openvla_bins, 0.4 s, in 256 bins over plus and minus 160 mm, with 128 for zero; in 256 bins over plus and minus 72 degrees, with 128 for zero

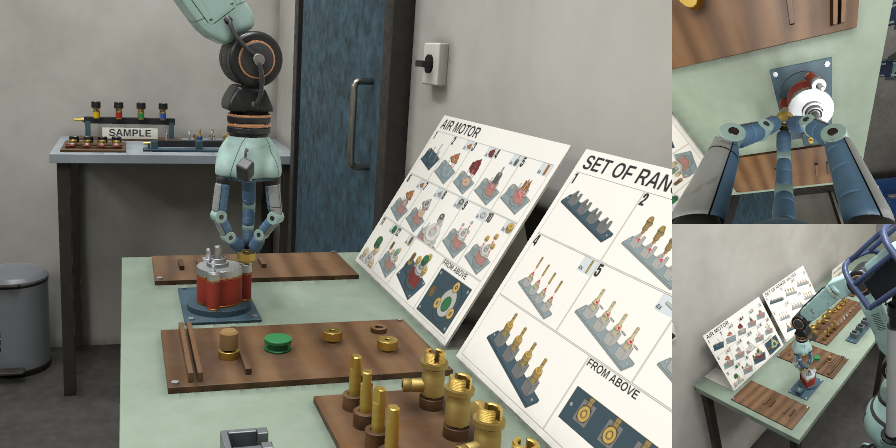R -125 23 1120, -4 98 22, -89 -13 43, 9, tips 0 -12 146, 11 7 146, -11 6 147. Base. Camera 364, 4 -98 -22

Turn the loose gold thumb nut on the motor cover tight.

128 132 129 130 76 117 15 128 128 128 128 128 128 128 128 128 128 128 128
